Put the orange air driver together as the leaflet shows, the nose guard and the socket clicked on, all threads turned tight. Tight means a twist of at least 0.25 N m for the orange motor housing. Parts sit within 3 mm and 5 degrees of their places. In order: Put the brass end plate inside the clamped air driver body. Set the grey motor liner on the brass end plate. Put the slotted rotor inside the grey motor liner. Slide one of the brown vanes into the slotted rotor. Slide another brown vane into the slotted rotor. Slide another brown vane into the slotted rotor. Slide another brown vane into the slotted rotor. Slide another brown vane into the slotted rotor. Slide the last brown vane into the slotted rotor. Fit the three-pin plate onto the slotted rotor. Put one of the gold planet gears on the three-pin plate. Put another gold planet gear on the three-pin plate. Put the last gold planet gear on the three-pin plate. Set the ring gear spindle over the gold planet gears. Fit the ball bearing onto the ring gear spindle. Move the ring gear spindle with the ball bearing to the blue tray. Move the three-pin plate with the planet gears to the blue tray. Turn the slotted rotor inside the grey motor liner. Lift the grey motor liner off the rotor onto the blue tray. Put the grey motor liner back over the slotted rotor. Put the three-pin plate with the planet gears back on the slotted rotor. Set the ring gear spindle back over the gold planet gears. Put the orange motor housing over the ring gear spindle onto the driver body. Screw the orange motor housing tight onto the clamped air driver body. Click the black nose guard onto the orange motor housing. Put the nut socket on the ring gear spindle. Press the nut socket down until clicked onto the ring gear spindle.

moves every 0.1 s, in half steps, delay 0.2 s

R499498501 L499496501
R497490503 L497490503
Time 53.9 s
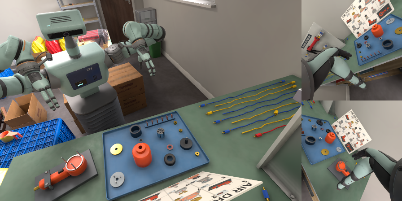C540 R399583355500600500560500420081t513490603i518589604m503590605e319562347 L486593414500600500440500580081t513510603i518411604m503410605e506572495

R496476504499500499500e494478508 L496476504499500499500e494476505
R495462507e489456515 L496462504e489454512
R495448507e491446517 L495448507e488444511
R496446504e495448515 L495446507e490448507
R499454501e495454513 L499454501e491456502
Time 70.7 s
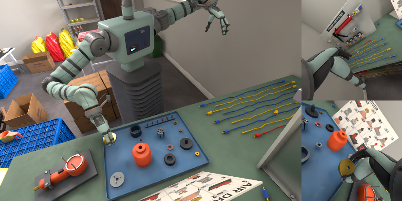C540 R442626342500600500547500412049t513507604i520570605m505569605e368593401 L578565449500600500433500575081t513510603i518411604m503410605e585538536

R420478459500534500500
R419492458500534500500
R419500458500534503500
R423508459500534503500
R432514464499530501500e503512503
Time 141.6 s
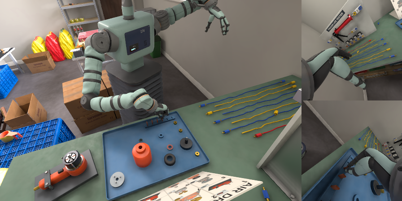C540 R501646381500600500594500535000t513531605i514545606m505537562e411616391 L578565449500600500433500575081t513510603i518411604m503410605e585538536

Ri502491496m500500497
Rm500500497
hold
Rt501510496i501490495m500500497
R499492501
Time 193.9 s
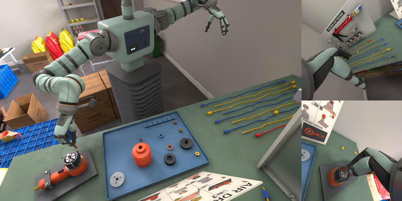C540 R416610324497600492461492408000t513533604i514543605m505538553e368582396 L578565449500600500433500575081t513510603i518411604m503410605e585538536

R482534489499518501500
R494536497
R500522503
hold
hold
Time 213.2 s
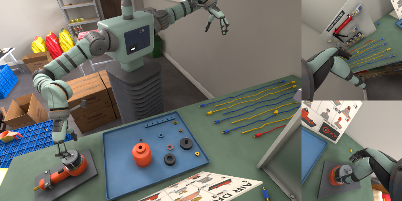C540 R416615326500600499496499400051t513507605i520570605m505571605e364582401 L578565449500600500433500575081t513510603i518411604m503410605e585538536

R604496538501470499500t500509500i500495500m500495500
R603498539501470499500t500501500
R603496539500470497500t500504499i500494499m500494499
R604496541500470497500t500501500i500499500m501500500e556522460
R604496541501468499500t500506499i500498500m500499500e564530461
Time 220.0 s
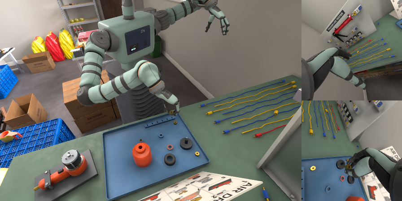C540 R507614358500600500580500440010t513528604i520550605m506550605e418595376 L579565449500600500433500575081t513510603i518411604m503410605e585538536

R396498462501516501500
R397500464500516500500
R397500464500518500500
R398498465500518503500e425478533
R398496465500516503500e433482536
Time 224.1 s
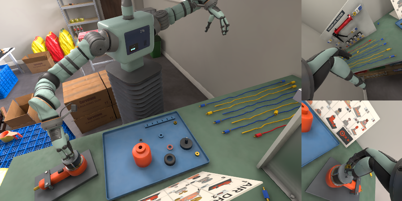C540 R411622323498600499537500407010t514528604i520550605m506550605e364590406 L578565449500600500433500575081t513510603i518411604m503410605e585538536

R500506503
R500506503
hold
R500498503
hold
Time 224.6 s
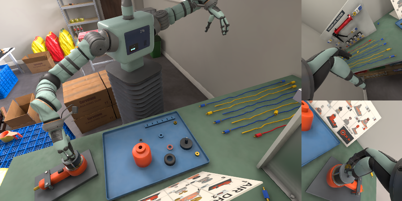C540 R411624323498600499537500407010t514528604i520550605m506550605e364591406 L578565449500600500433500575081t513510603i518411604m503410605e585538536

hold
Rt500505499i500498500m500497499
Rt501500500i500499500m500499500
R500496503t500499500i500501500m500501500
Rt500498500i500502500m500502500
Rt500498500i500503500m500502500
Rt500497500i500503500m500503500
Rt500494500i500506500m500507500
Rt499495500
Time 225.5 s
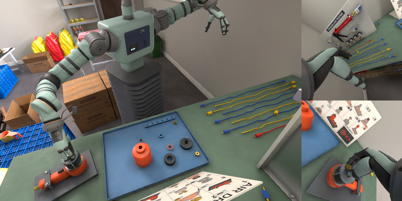C540 R411624323498600499537500407015t514525605i520553606m506552606e364591406 L578565449500600500433500575081t513510603i518411604m503410605e585538536

Rm500504500
hold
hold
hold
R500484503
R504460504500498500500
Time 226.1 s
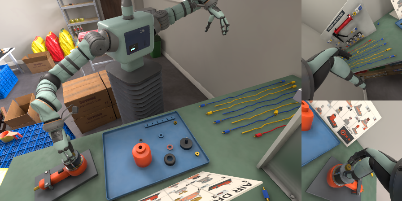C540 R411624323498600499537500407026t513520605i520559606m506558605e364591406 L578565449500600500433500575081t513510603i518411604m503410605e585538536

R525452515500494500500
R559464533500486500500
R584478545500478500500t500501500e509494483
R594488550501476499500e517502480
R599492550500476497500
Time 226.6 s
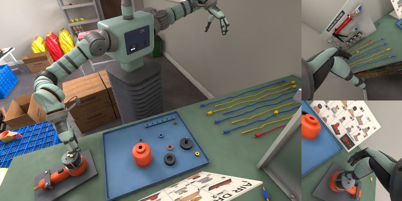C540 R420616327498600499544500410026t513520605i520559606m506558605e363587404 L578565449500600500433500575081t513510603i518411604m503410605e585538536

R601494552500474497500
R599498553501474499500
R599496553501476499500e537502461
R599496553501476499500e544508460
R601496552500474497500e552512459
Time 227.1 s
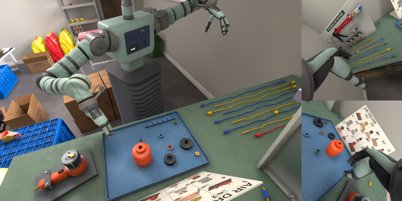C540 R447616341498600499563500423025t513521605i520559606m506558605e369586397 L578565449500600500433500575081t513510603i518411604m503410605e585538536

R599496550500474497500e559516458
R599498553501474499500e570522458
R599496553501474499500e576526461
R601494552500474497500e582528466
R601496552500474497500e589528470
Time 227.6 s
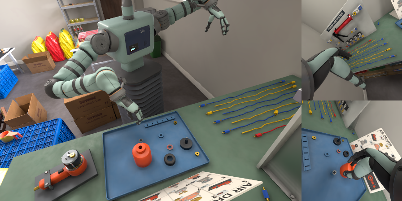C540 R474616355499600499580501440025t513521605i520559606m506558605e384589385 L578565449500600500433500575081t513510603i518411604m503410605e585538536

R599496553501476499500e593526475
R598504552501476499500e596528483
R597514550500474497500e594532493
R586536544500476497500e579540507
R568564536501480499500e558550523
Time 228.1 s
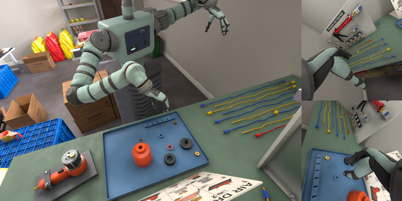C540 R502617368499600500592501460025t513521605i520559606m506558605e408596378 L578565449500600500433500575081t513510603i518411604m503410605e585538536

R544584525501484499500
R521594514499488499500
R505586506499492499500
R499568501499494499500
R497542500
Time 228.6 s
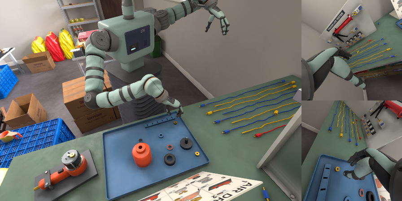C540 R515638375499600500597501475025t513521605i520559606m506558605e421608383 L578565449500600500433500575081t513510603i518411604m503410605e585538536

R497516500
hold
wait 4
R497496500
hold
hold
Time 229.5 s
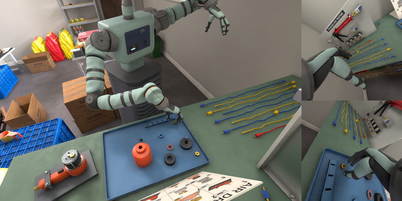C540 R515645375500600500597500477025t513521605i520559606m506558605e420612387 L578565449500600500433500575081t513510603i518411604m503410605e585538536

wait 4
R507512507
R514524512
R509524510
R501518504
R499510501
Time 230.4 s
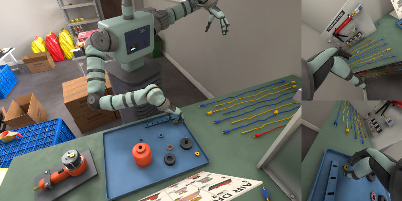C540 R517649376500600500597500477025t513521605i520559606m506558605e422613388 L578565449500600500433500575081t513510603i518411604m503410605e585538536

hold
hold
hold
Rt500505500i500494500m500494500
hold
Rt500505500i500494500m500494500
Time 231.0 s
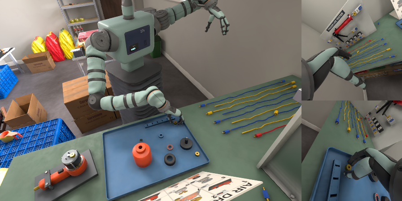C540 R517651377500600500597500477025t513521605i520558606m506558605e422615389 L578565449500600500433500575081t513510603i518411604m503410605e585538536

Rt500505500i499493500m500494500
Rt500504500i499494500m500494500
Rt499500500m500499500
Rt500505498i500498498m499498498
Rt501510497i499497498m499497498
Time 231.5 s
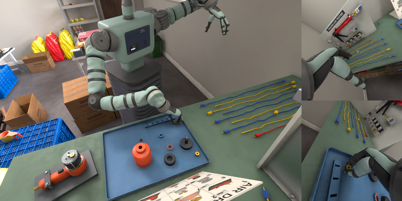C540 R517651377500600500597500477012t513525605i520550606m506550606e422615389 L578565449500600500433500575081t513510603i518411604m503410605e585538536

Rt501514496i499496498m499495498
Rm500495498
Rt501511497i499494499
Ri499494498
hold
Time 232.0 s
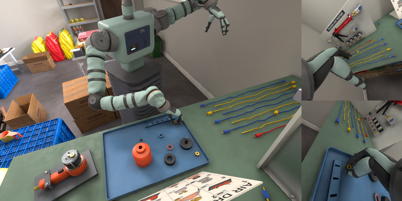C540 R517651377500600500597500477010t513528604i520550606m505550606e422615389 L578565449500600500433500575081t513510603i518411604m503410605e585538536

hold
R499474501
R499446501500502500500
R497422500500504500500
R497406500500506500500
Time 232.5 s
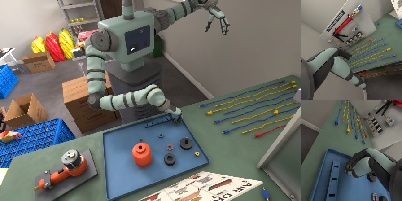C540 R517648377500600500597500477010t513528604i520550605m505550605e422614389 L578565449500600500433500575081t513510603i518411604m503410605e585538536

R493398498500508500500
R482398492500508500500
R461408481500510500500e480456472
R439424472500512500500
R421450464501512501500
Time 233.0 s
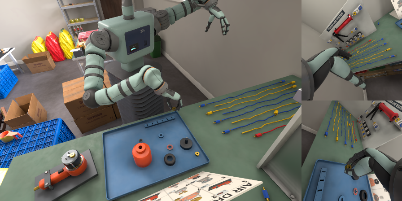C540 R514622375500600499595500470010t513528604i520550605m505550605e423603380 L579565449500600500433500575081t513510603i518411604m503410605e585538536

R410474457503514500500
R406490453501516499500t500510497e413482511
R405496451500516500500e415486520
R405498451499516501500e418482526
R405498454499514501500e419478530
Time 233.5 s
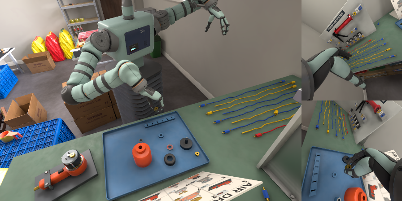C540 R492613364501600500590499457010t513528604i520550605m505550605e403594378 L578565449500600500433500575081t513510603i518411604m503410605e585538536

R406500456500514503500e426480532
R405498454501516501500e435482535
R406498453500516500500e440486538
R406500453499516501500e447490537
R406500453499516501500e456494535
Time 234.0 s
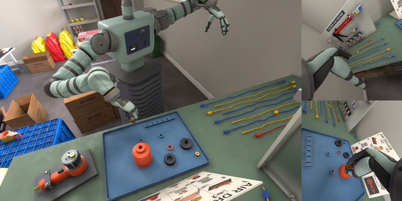C540 R466613350501600500583500445010t513528604i520550605m505550605e382589387 L578565449500600500433500575081t513510603i518411604m503410605e585538536

R405498454499516501500e461496535
R403498453500516503500e470500533
R405498454500516503500e477506529
R405500454499516501500
R406500453500516500500
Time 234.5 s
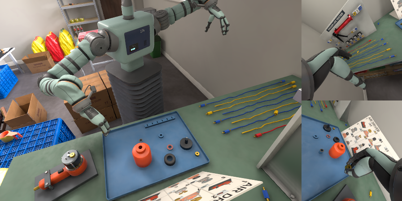C540 R440613337500600500575500433010t513528604i520550605m505550605e369587397 L578564449500600500433500575081t513510603i518411604m503410605e585538536

R406500453500516500500
R405504454500516503500
R410510457500516503500
R424518464499514501500t499510497
R450528478499510501500
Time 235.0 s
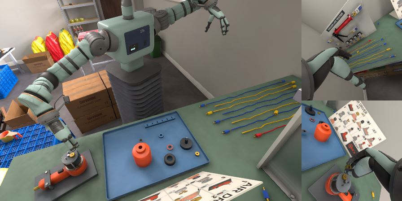C540 R415614324500600500564500423010t513528604i520550605m505550605e365588403 L578565449500600500433500575081t513510603i518411604m503410605e585538536

R478532490e510526502
R493520498
R499506501
hold
hold
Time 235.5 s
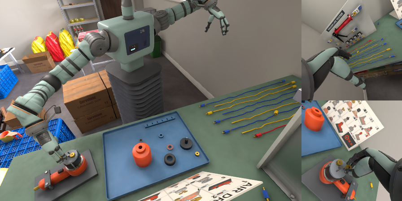C540 R405620319500600500560500420010t512528604i520550605m505550605e366592403 L578565448500600500433500575081t513510603i518411604m503410605e585538536

hold
hold
R501496504
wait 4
R500498503
hold
hold
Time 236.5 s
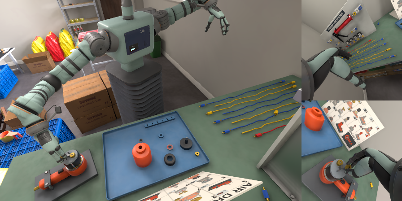C540 R406620319500600500560500420010t512528604i520550605m505550605e366592404 L578565449500600500433500575081t513510603i518411604m503410605e585538536

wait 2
R503498503
R503502503501500501500
R501504504
R500502503
R500500503
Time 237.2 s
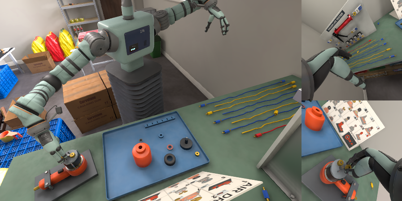C540 R406621319499600500560501420010t512528604i520550605m505550605e366592404 L578565449500600500433500575081t513510603i518411604m503410605e585538536

R500500503
R500500503
R501502501
R501504501t501510497
R500506503
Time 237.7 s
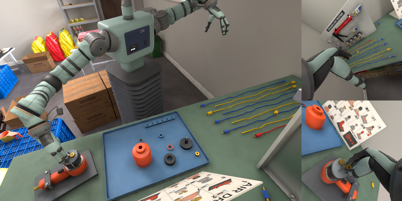C540 R406623320499600501560501420010t512528604i520550605m505550605e366593404 L578565449500600500433500575081t513510603i518411604m503410605e585538536

R500506503
R500502503
hold
hold
Rt501508497i499496499m500496498
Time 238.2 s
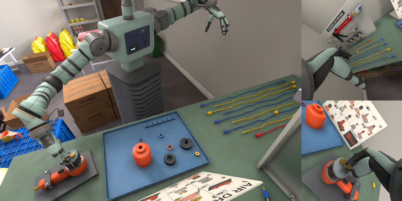C540 R406624319499600501560501420010t513527604i520550605m505550605e367594404 L578565449500600500433500575081t513510603i518411604m503410605e585538536

Rt500503499i500499499m500499499
Rt500499500i500501500m500501500
Rt500499500i500502500m500502500
Rt500498500i500502500m500502500
Rt500497500i500503500m500503500
Rt500494500i500507500m500506500
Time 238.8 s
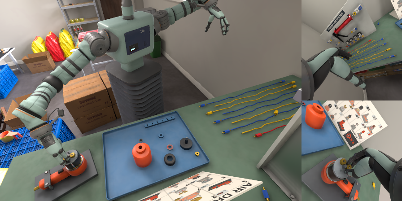C540 R406624319499600501560501420013t513526604i520551605m505552605e367594404 L578565449500600500433500575081t513510603i518411604m503410605e585538536

Rt500493500i500508500m500507500
Rt500493500i500508500
Rt500494500m500502500
R500494503
R503472503t500499500
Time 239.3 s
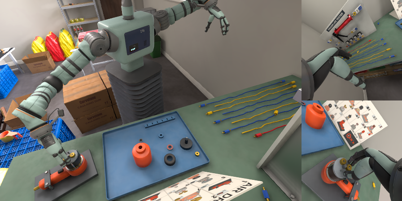C540 R406625320499600501560501420027t512520604i520559605m505559605e367594404 L578565449500600500433500575081t513510603i518411604m503410605e585538536

R511452503t500504500i500500501m500499500
R544456506500502500500t501509499i500497500m500497499
R579470510500506500500t500500501i500499500m500501500
R600482512499506499500t500503500i500498500m500498500
R606490512499506499500t500498501i500499500m500501501e532496463
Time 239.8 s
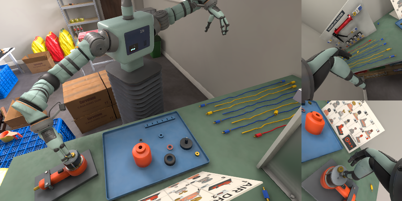C540 R413617320499600501559501419024t513522604i520560605m505557605e366589402 L578565449500600500433500575081t513510603i518411604m503410605e585538536

R608494512500506500500e542504460
R608496512499506499500t500499500
R608496512500506497500
R608496512500506497500
R608496512499506499500
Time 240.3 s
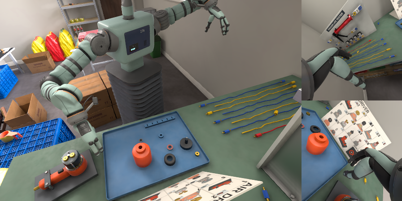C540 R442616323499600500553501415025t513521605i520558605m505558605e375588392 L578565449500600500433500575081t513510603i518411604m503410605e585538536

R608496512499504499500
R608496512500504497500e588524463
R607496514500506497500e595524468
R607496514499506499500e598518474
R606496512500506500500e602514478
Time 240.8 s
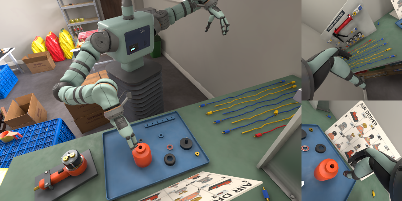C540 R472616326499600500549501413025t513521604i520558605m505558605e395591380 L578565449500600500433500575081t513510603i518411604m503410605e585538536

R608496512500506500500
R607496511499506499500
R606496512499506499500
R604500514499506499500
R603510512499506499500
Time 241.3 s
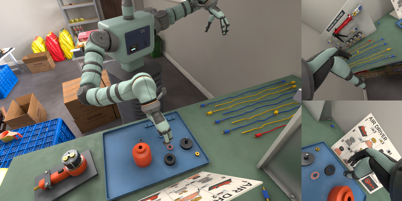C540 R503616328499600501543501410025t513521604i520558605m505558605e423594375 L578565449500600500433500575081t513510603i518411604m503410605e585538536

R599526511499504499500
R580552508499504499500
R558576507499504499500
R531590504500504497500
R510592502
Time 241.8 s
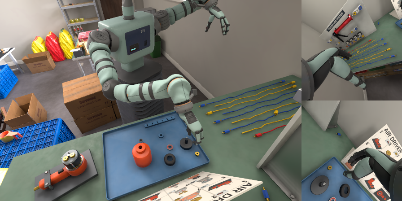C540 R529625331499600500539501408025t513521604i520558605m505558605e449592378 L579565449500600500433500575081t513510603i518411604m503410605e585538536

R499576501499502499500
R496556501
R494528500
hold
hold
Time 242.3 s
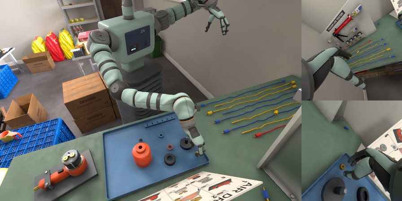C540 R532645331499600500537500407025t513521604i520558605m505558605e455598384 L578565449500600500433500575081t513510603i518411604m503410605e585538536

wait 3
R497498500
R494498500
R496496501
hold
hold
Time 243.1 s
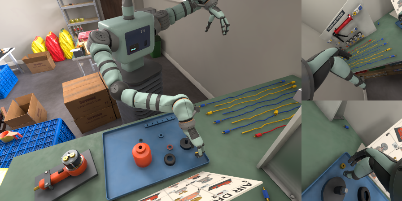C540 R531645331499600500537500407025t513521604i520558605m505558605e454598384 L579565449500600500433500575081t513510603i518411604m503410605e585538536

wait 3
R507510499
R516522497
R513522499
R504518502
R496510501
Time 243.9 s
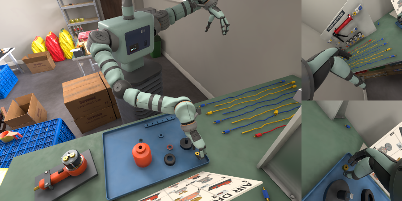C540 R534649331499600500537500407025t513521604i520558605m505558605e457598385 L578565449500600500433500575081t513510603i518411604m503410605e585538536

hold
hold
hold
R499496501t500503500i500498500m500497500
Rt500505500i500495500m500494500
hold
